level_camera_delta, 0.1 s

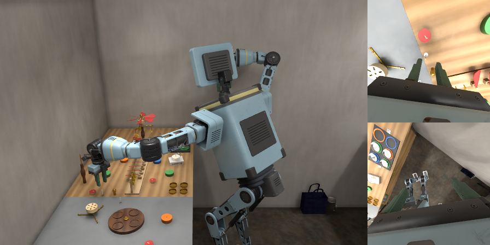R 267 592 2066, 0 100 0, 73 0 69, 110. L -464 899 1393, 1 100 0, 53 0 85, 34. Base. Camera 1779, -1 38 93, 100 3 0

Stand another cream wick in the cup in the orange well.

R500500500 L496513499500500501500 B500500500
